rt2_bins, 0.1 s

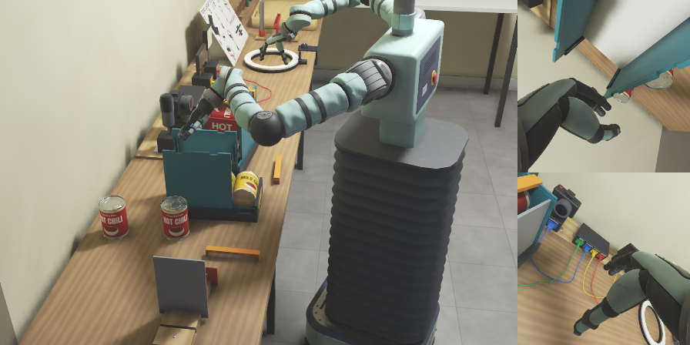R 528 -205 271, 0 0 -100, 100 0 0, 81, tips 13 -10 103, 18 89 104, 3 90 105. L 488 442 287, -1 96 -30, -75 19 64, 24, tips 12 -21 104, 18 -57 105, 3 -58 105. Base. Camera -451 1794 1177, 39 -75 -53, -89 -46 -1

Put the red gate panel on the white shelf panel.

0 128 128 128 128 128 128 0 128 128 128 128 128 128 128 128 128 132 133 127 120 114 145 180 128 128 128 128 128 128 128 128 128 128 128 128
